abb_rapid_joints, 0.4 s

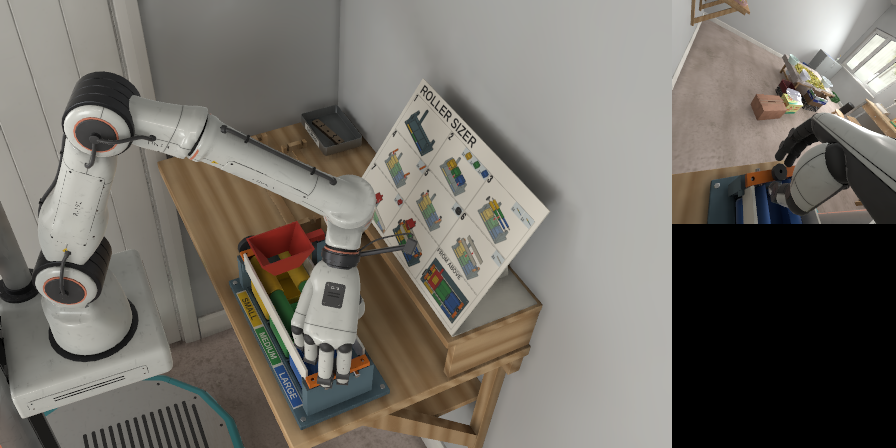R joints 22 14 108 -62 86 94, 454 -302 120, -1 1 -100, -58 -82 0, 37, tips 21 37 177, 34 95 178, 9 96 178, -14 57 93, -30 54 82. Torso joints 454. Base. Camera 135 -995 1232, 28 65 -71, 92 -39 2
MoveAbsJ [22.0,13.6,108.4,-62.5,86.2,94.1], vmax, fine, tool0;
g_MoveTo 37.3;
Set_thumb [20.8,37.1,176.6];
Set_index [34.1,95.1,177.7];
Set_middle [9.1,96.3,178.2];
Set_ring [-13.9,56.8,92.5];
Set_little [-30.2,54.3,82.0];
Set_torso [453.7];
Set_base [0.0,0.0,0.0];

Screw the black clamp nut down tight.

MoveAbsJ [26.1,-0.8,126.0,-60.0,49.3,74.5], vmax, fine, tool0;
g_MoveTo 18.2;
Set_thumb [20.8,45.7,176.9];
Set_index [33.6,88.6,178.4];
Set_middle [9.1,88.1,177.9];
Set_ring [-13.9,56.9,93.7];
Set_little [-30.2,55.3,84.8];
Set_base [0.0,0.1,0.0];
